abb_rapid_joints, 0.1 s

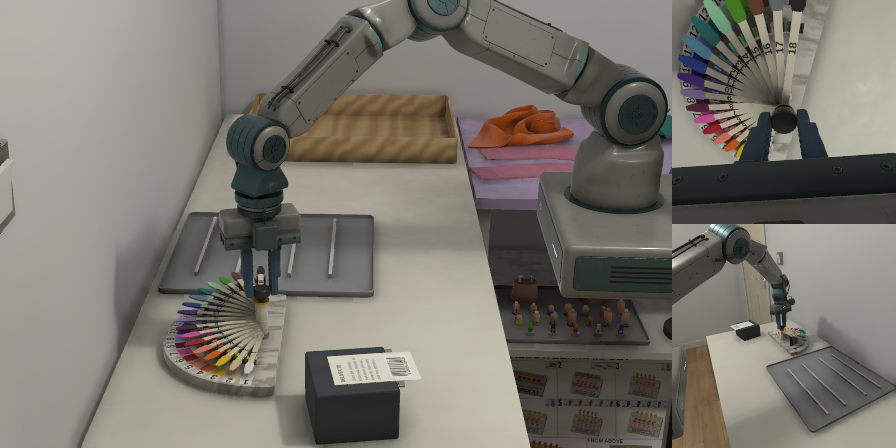R joints -13 58 28 71 -28 58 -65, 623 299 101, 0 0 -100, -94 -33 0, 26. Torso joints 535. Base. Camera 433 1792 806, 5 -93 -37, -100 -5 0
MoveAbsJ [-12.7,57.6,28.2,71.1,-28.2,58.0,-64.5], vmax, fine, tool0;
g_MoveTo 25.8;
Set_torso [535.2];
Set_base [0.0,0.0,0.0];

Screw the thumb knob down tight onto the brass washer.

MoveAbsJ [-16.0,56.3,21.8,71.1,-21.8,56.6,-39.2], vmax, fine, tool0;
g_MoveTo 0.1;
